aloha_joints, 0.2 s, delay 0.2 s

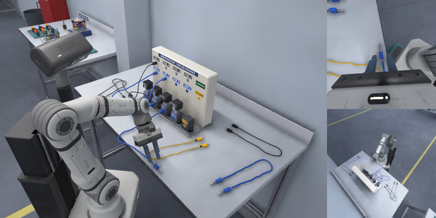R joints -60 -19 138 -29 75 123, 253 126 50, 31 -39 -87, -78 -62 1, 29. Torso joints 312. Base. Camera 374 -575 811, -9 81 -58, 99 12 0
[-1.047, -0.329, 2.415, -0.502, 1.304, 2.140, 0.26, 0.312, 0.000, 0.000, 0.000]

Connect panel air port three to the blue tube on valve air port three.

[-1.012, -0.291, 2.475, -0.525, 1.206, 2.169, 0.26, 0.312, 0.000, 0.000, 0.000]
